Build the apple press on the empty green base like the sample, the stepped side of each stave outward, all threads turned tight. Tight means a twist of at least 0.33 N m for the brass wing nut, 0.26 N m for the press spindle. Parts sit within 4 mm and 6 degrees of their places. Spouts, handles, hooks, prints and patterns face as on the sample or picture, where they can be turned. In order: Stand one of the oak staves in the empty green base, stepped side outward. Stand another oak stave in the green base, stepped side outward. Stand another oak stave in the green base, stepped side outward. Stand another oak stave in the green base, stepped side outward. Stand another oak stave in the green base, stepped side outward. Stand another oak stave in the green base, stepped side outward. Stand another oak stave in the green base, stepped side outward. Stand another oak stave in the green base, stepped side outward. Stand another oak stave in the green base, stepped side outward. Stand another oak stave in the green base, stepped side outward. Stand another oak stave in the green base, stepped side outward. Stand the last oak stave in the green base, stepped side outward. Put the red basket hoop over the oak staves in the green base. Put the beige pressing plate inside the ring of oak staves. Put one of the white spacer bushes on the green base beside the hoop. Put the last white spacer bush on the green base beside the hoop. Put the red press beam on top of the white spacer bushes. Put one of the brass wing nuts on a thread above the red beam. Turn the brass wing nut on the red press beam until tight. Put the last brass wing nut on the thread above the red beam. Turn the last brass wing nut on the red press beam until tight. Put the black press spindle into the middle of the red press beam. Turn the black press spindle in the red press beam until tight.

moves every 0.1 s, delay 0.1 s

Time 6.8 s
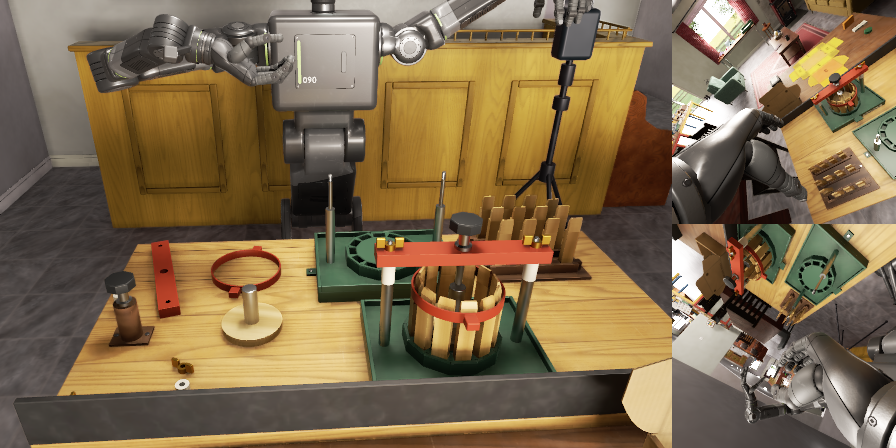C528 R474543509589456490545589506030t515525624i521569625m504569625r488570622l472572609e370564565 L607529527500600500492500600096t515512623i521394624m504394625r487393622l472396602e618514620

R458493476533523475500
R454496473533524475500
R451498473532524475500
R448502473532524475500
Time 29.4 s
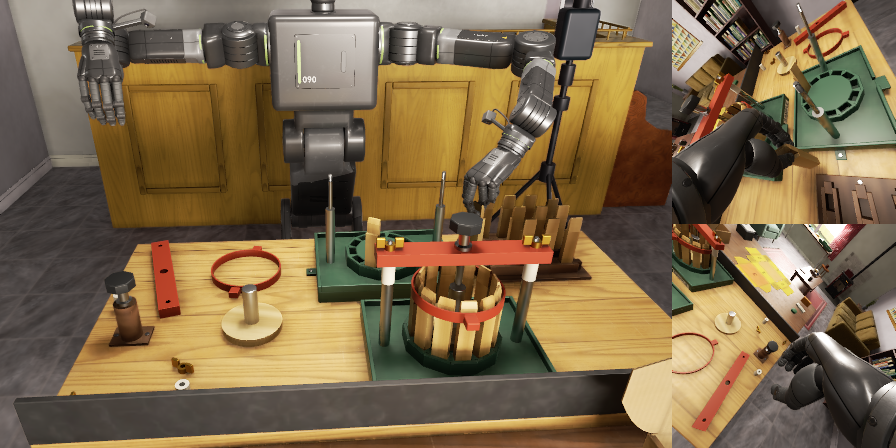C528 R392575507500600500532500405030t515524624i521569625m504569625r488570622l472572609e357557596 L577625503500600500590500543004t515463624i523445625m507444625r490458556l478458551e623558585

L467494483499547500500e460504445
L465493489500547500500e455500449
L464493494500546500500e452501453
L462493499500546500500e450502458
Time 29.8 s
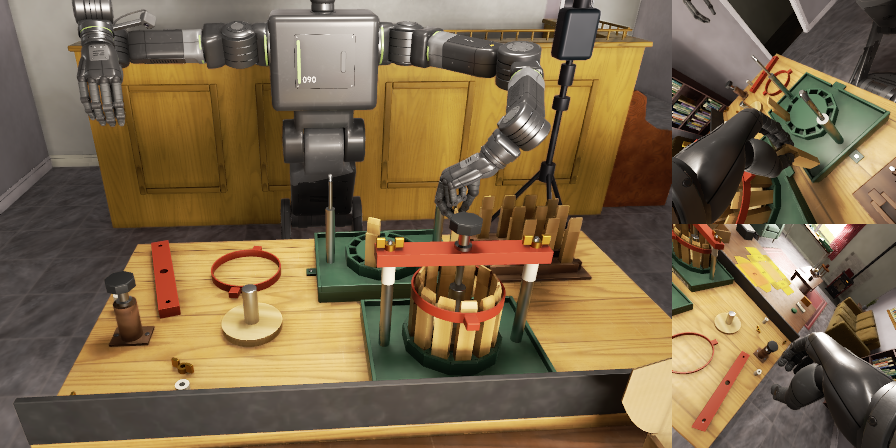C528 R392575507500600500532500405030t515524624i521569625m504569625r488570622l472572609e357557596 L563622496499600500597501478004t515463624i523445625m507444625r490457556l478458551e607560562

L461495502500547500500e447500463
L461493503500546500500e444496466
L461493503500545500500e442494471
L462494503500544500500e443495478
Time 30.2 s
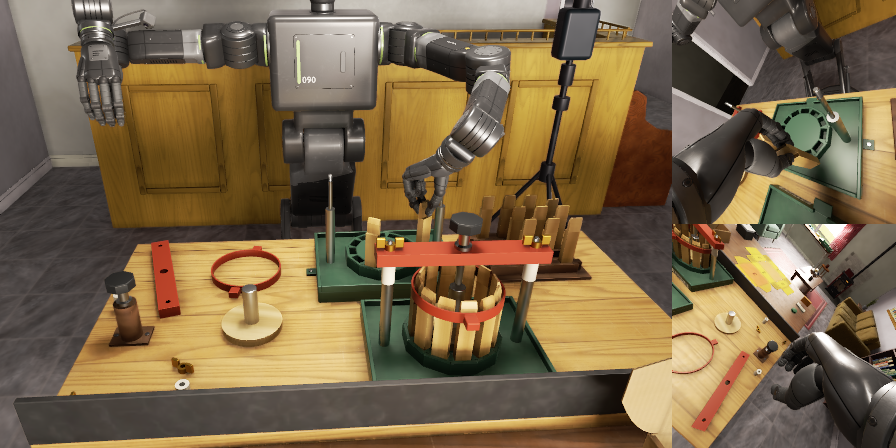C528 R392575507500600500532500405030t515524624i521569625m504569625r488570622l472572609e357557596 L546620497499600501563502422004t515463624i523445625m507444625r490457556l478458551e586560547

L466496503500540499500
L474497503500532500500
L482502503500523500500
L492510502500512500500
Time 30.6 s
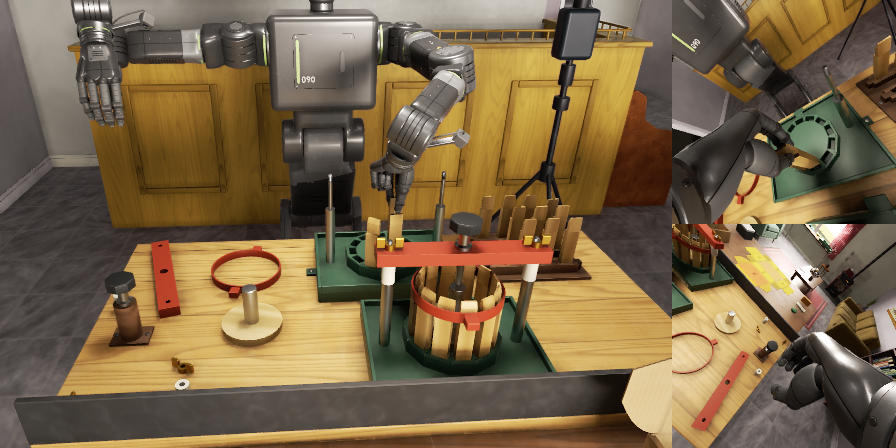C528 R392576507500600500532500405030t515524624i521569625m504569625r488570622l472572609e357556596 L533619497500600502515502401004t515463624i523445625m507444625r490457556l478458551e565559539

L497514501500506500500
L500509501
hold
hold
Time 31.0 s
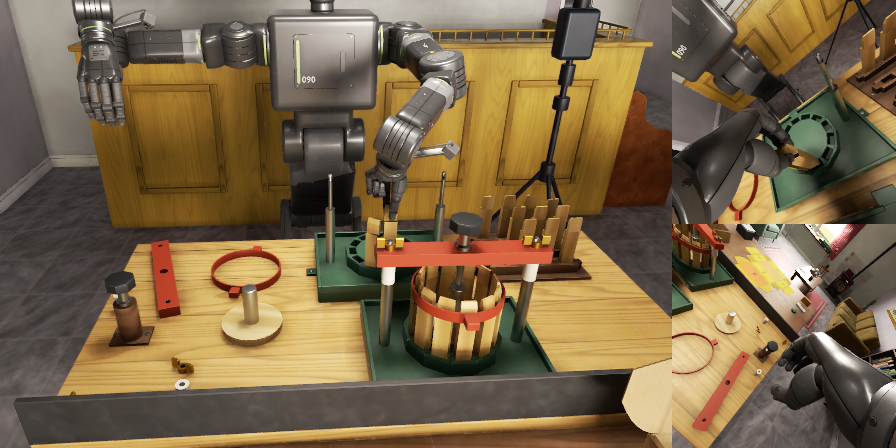C528 R392575507500600500532500405030t515524624i521569625m504569625r488570622l472572609e357557596 L531623497500600502507502400004t515463624i523445625m507444625r490457556l478458551e560562539

hold
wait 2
L502499502
hold
hold
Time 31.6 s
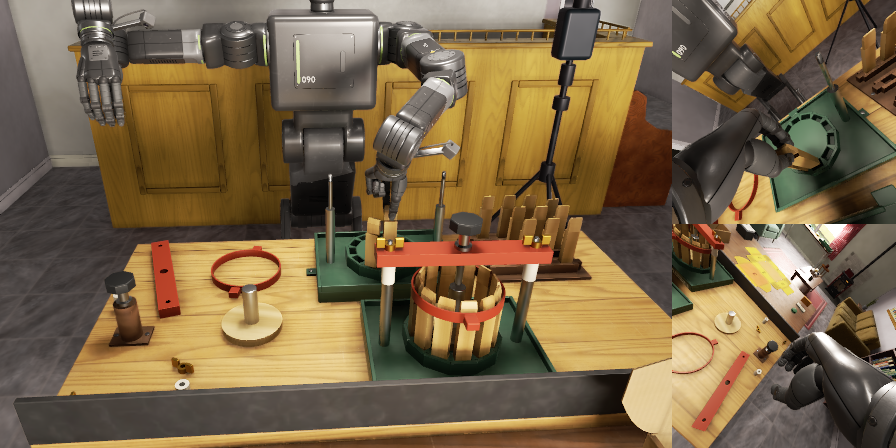C528 R392575507500600500532500405030t515524624i521569625m504569625r488570622l472572609e357557596 L531623498500600502507502400004t515463624i523445625m507444625r490457556l478458551e560562539

hold
L501500501499499500500
L501501501498498500500
L502503502
L502504502
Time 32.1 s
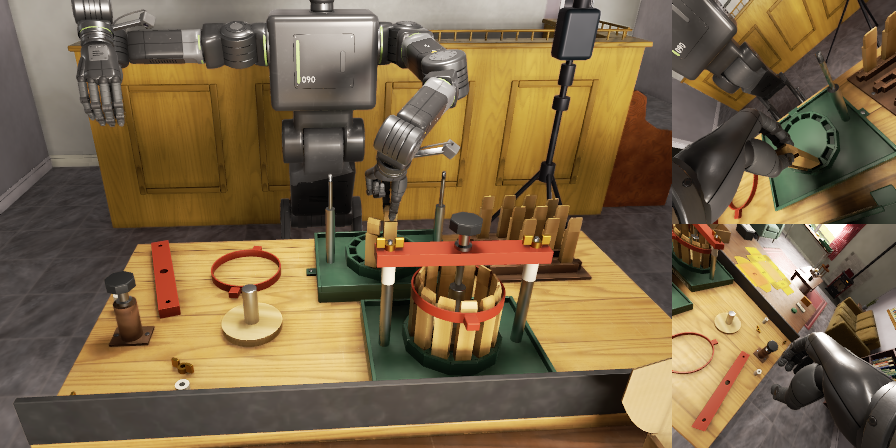C528 R392575507500600500532500405030t515524624i521569625m504569625r488570622l472572609e357557596 L531624498500600501508501400004t515463624i523445625m507444625r490457556l478458551e562561539

L501506501
L500506501
L500506501
L501505501
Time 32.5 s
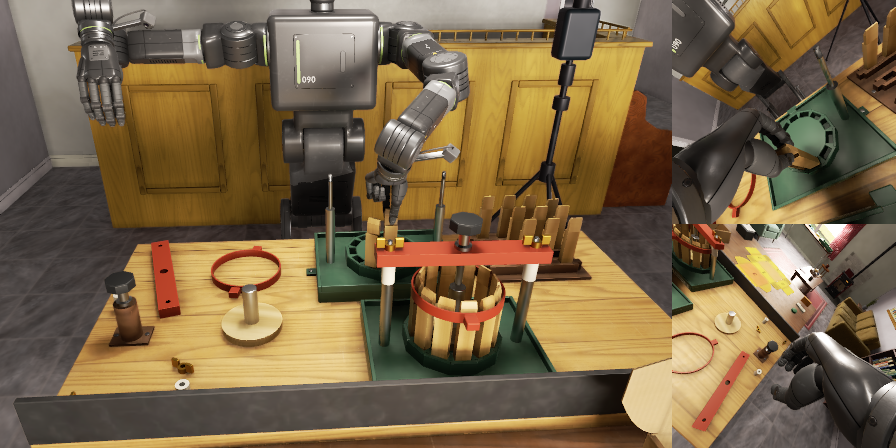C528 R392575507500600500532500405030t515524624i521569625m504569625r488570622l472572609e357557596 L531626498500600500509500400004t515463624i523445625m507444625r490457556l478458551e562563539

hold
hold
hold
L501504502
